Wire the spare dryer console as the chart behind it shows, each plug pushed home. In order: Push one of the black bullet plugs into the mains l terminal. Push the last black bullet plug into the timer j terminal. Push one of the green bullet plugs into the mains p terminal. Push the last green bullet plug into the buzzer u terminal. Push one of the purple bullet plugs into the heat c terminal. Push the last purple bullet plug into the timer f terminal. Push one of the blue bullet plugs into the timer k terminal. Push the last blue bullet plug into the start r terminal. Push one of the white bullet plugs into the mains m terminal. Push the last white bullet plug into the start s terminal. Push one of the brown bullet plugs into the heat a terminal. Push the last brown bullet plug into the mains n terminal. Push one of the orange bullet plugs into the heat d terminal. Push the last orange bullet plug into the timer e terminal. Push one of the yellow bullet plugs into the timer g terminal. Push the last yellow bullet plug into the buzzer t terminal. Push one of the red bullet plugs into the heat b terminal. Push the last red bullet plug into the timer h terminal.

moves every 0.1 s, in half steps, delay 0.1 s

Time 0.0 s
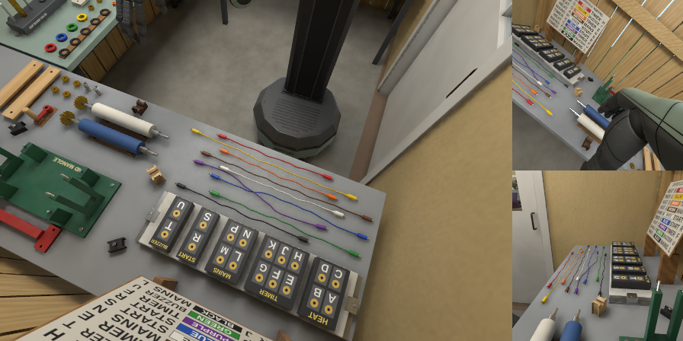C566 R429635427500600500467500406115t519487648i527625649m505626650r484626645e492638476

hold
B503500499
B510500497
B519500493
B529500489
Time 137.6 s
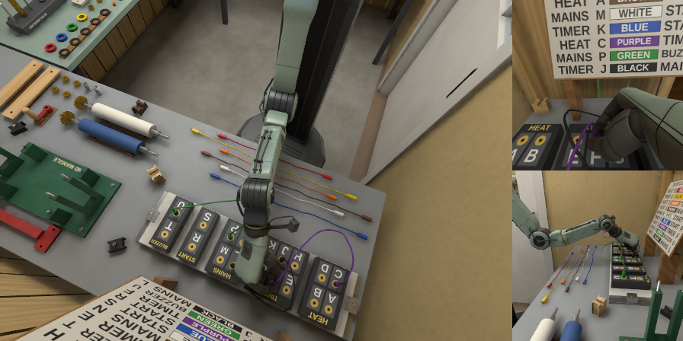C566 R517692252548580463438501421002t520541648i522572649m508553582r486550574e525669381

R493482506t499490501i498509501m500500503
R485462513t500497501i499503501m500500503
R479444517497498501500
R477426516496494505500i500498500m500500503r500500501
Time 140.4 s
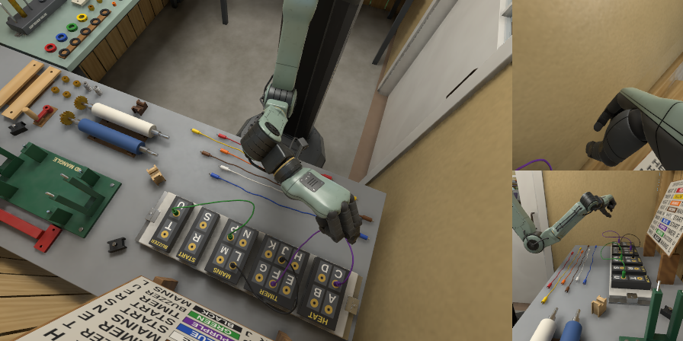C566 R553641277540566437560429464012t520535649i520578650m508552589r486548580e526673389

R546502521480476520500
R546502521480476520500
R545502522481474518500
R543500522479474517500
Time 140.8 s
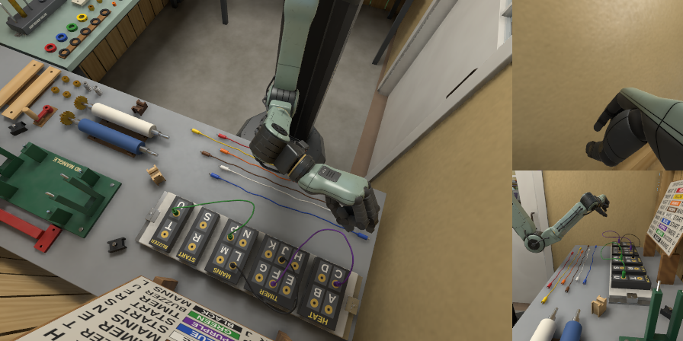C566 R563642282543562434575435487012t520535649i520578650m508552589r486548580e528673388

R543500522479474517500
R544500520480474520500
R546502521480474520500
R543502522480474520500
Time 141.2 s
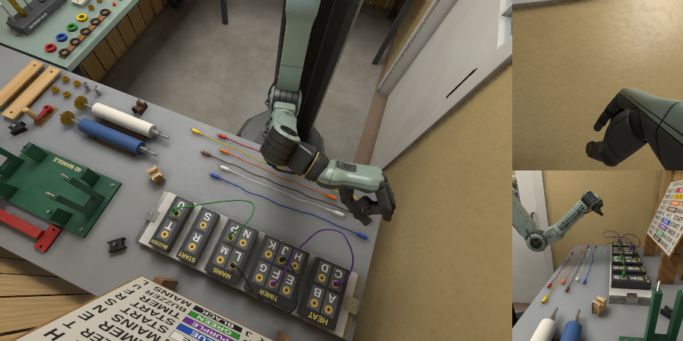C566 R573641286547558433584447513012t520535649i520578650m508552589r486548580e530672385

R541506521481474518500
R540516518481476518500
R536532516481476518500
R527552512481476518500
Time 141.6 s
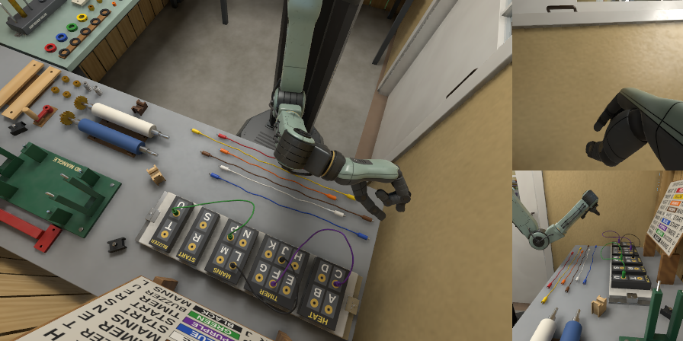C566 R582645290551554433586463536011t520535649i520578650m508552589r486548580e533672384

R520570509481476518500
R510588507484480515500
R503600503485482513500
R500606500485482513500
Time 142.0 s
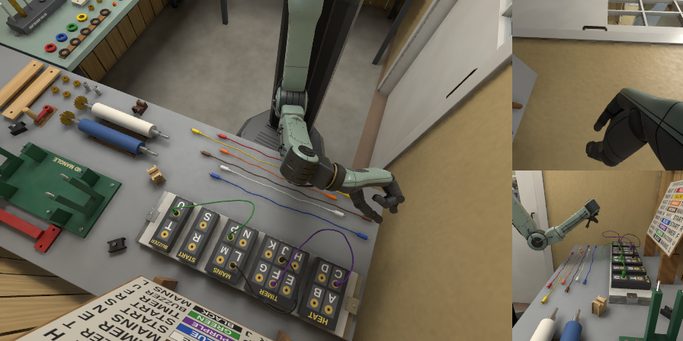C566 R585664292556551435582479554011t520535649i520578650m508552589r486548580e534674387

R500608500487484514500
R500610500487484514500
R499606497487484514500
R502596496488486512500
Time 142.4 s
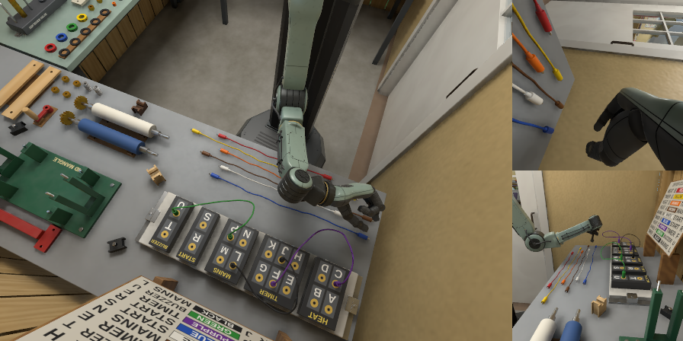C566 R585688292560550437575493566011t520535649i520578650m508552589r486548580e535675389

R505580494491490509500
R508554493495494506500
R506528492
R502510495
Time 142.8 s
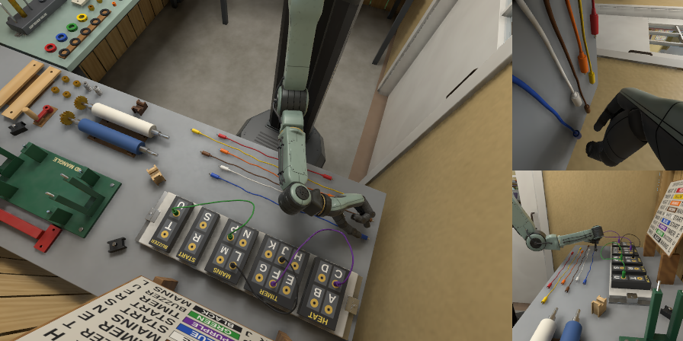C566 R587701290561549438572500570011t520535649i520578650m508552589r486548580e535674388

R501502498499500502500
hold
hold
R504510495
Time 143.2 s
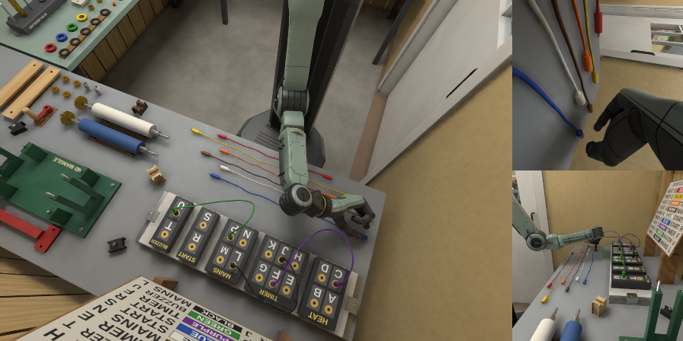C566 R587701290560550438572501570011t520535649i520578650m508552589r486548580e536674388

R508522493502500501500
R509530491
R509532491
R506524496
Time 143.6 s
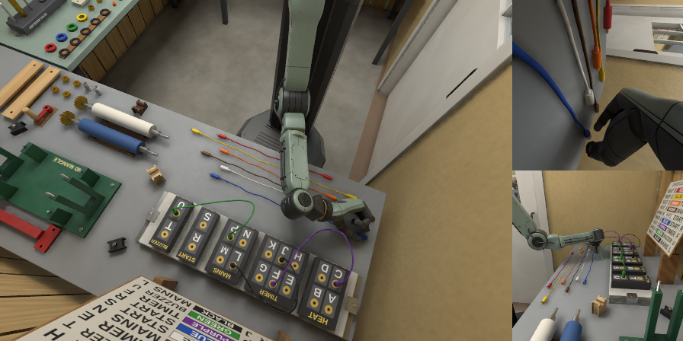C566 R589708288560550438571500570011t520535649i520578650m508552589r486548580e536673386

R502512501
R500504500
hold
hold
Rt500502500i501497500
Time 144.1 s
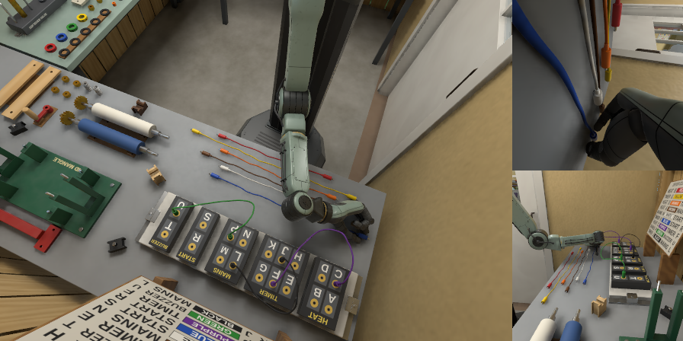C566 R589709288560550438571500570011t520535649i520578650m508552589r486548580e536673386

Rt500505500i501494500
Rt500505500
Rt500505500i501493500
R498502499t500505500i501493500
Rt500505500i501492500
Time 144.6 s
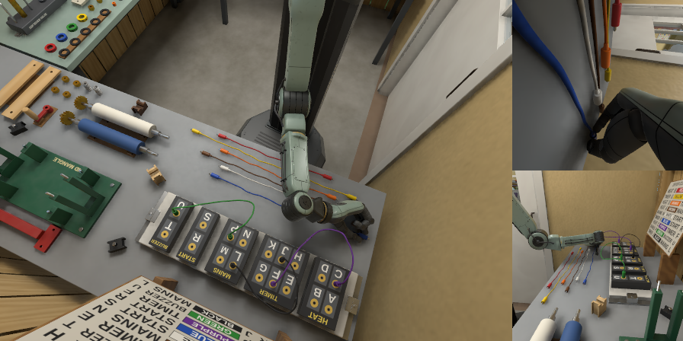C566 R589709288560550438571500570003t520540649i521573651m508552589r486548580e536673386

Rt500501499i501495498r500500499
Rt500505498i501491497m500500498r500500498
Rt501506497i502491496m500499496r500500496
R500502500t501507498
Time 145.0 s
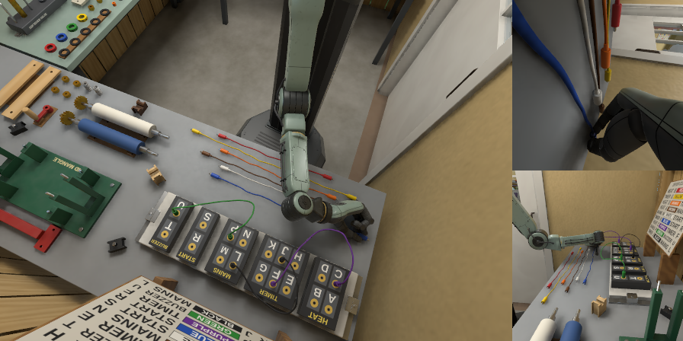C566 R589709288560550438571500570001t520541649i521571651m508552589r486548579e536673386

Rm500500496r500500496
Ri501492498m500500496r500500497
Rm500500496r500500497
Rm500500496r500501497
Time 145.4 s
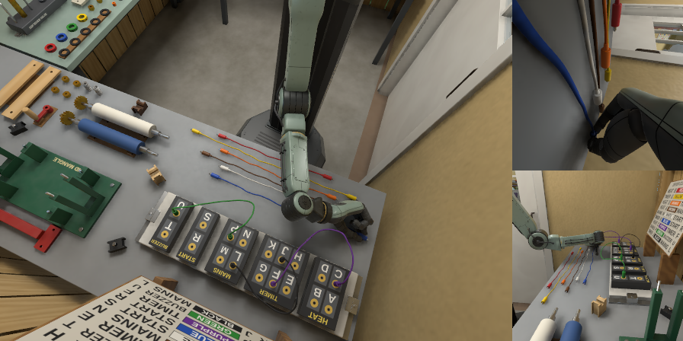C566 R589709288560550438572500570000t520542648i521571651m508552583r486548574e536673386

R500500500
R500496500m500501497r500501497
R500486500t500505499i501493498r500501498
R500476500t500504499i501495498m500501499
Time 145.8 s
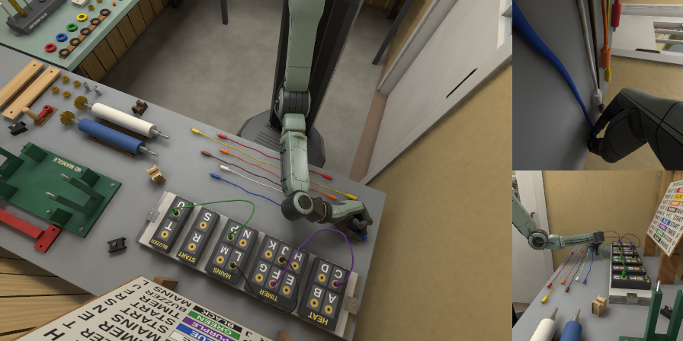C566 R589708288560550438572500570001t520542648i521570651m508553579r486549571e536673386

R500466496499504502500m500500501r500501501
R498462490500510504500i501495499m500500502r500500502
R496460485499518508500m500500502
R494460480498524510500
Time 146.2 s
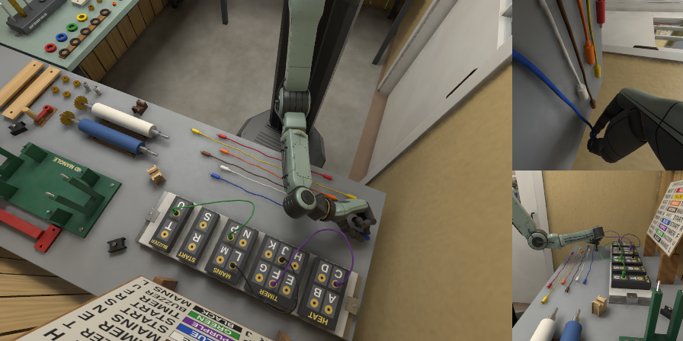C566 R588701286555552435575502566002t520541648i522571651m508553580r486550572e537674387

R491462476497530512500
R492464474496532514500
R493470473498532514500t500505499m500500501
R491478472498532514500t500504499
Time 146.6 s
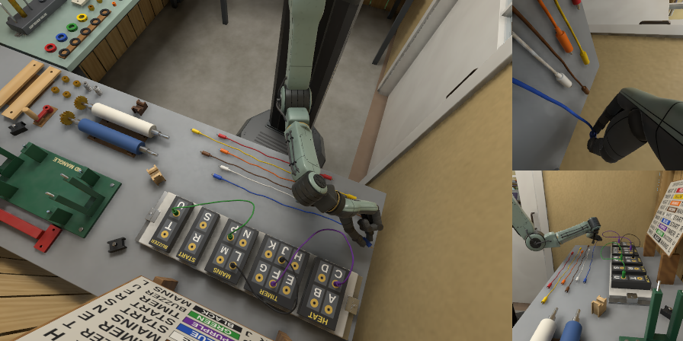C566 R585692279531556423589513544002t520541648i522570651m508553581r486550572e539675390

R493486473496532514500r500500501
R491494472496534514500
R493498473496532514500t501505499i501493498
R493500471495532515500t501506499m500500499r500500499
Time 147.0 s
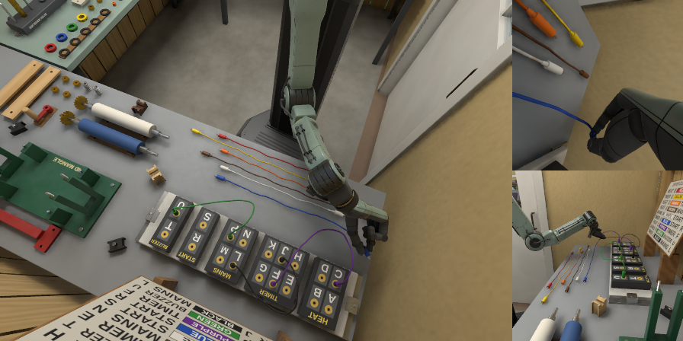C566 R582690274508556417595522524002t520541649i522570651m508553582r486550573e542675392

R492502470497532516500t501507498i501492497m500500498r500500498
R492502470498532514500t500507498m500500497r500501497
R493502471496532514500
R493502471496532514500i501492498m500500498
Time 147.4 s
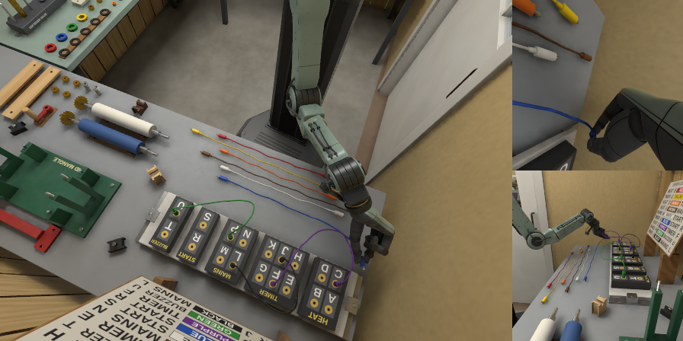C566 R579690267481553418594533499001t520542649i521570650m509553580r486550571e547674390

R492502468497534516500r500500499
R492504468497532516500
R493506473498528514500
R491508476500524511500
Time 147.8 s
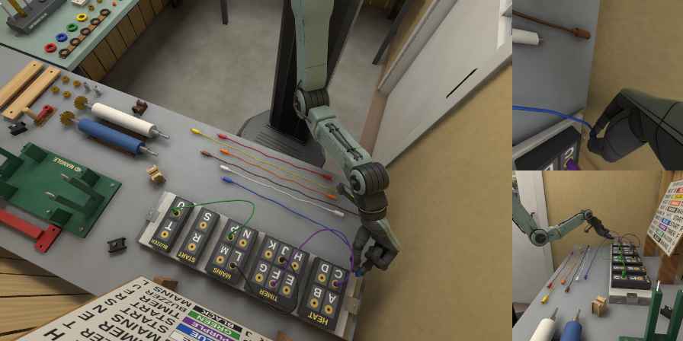C566 R576691259453547425586544474001t520542648i521570651m509553578r486551569e553671385

R491510485499518508500
R494514495498510505500
R494512499499504502500t500505499i501493498
R495508502t500504499i501495498m500500501r500500501
